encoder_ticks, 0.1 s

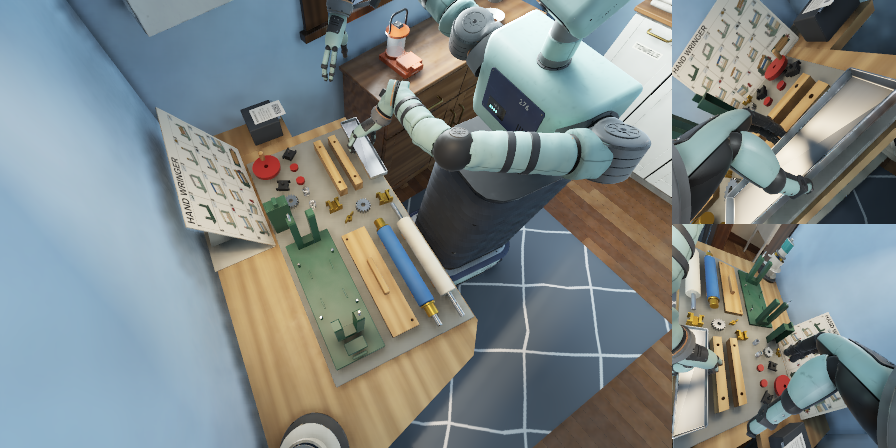R joints 81 103 -48 113 138 -78 18, 451 -309 315, 0 0 -100, 77 64 0, 81, tips 13 -10 103, 18 89 104, 3 90 105. L joints 106 -5 -88 75 86 -98 135, 416 -221 70, 0 0 -100, -100 6 0, 55, tips 13 -5 105, 18 -72 105, 3 -72 105. Torso joints 213. Base. Camera 740 396 875, -14 -43 -89, -91 41 -6
2968,3222,1503,3334,3619,1159,2248,81,13,-10,103,18,89,104,3,90,105,3252,1992,1052,2903,3030,928,3583,55,13,-5,105,18,-72,105,3,-72,105,213,0,0,2048

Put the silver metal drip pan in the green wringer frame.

2969,3221,1503,3335,3618,1159,2251,81,13,-10,103,18,89,104,3,90,105,3260,2030,1060,2948,3043,916,3591,40,14,-24,103,17,-59,104,4,-65,104,213,0,0,2048
